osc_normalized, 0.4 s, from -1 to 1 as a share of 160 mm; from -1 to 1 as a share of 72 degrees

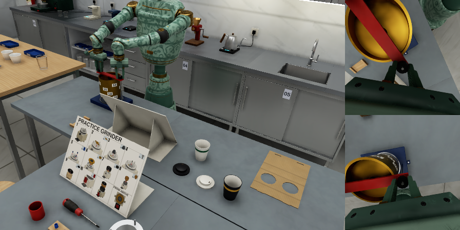R 591 -98 229, 0 0 -100, 5 -100 0, 28. L 592 91 228, -1 0 -100, -68 74 0, 28. Base. Camera 1791 1214 939, -74 -43 -52, -54 84 5

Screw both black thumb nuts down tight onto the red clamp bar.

[0.004, -0.001, 0.001, -0.001, -0.006, -0.616, 1.00, -0.001, 0.001, 0.000, -0.008, -0.008, -0.615, 1.00, 0.000, 0.000, 0.000]
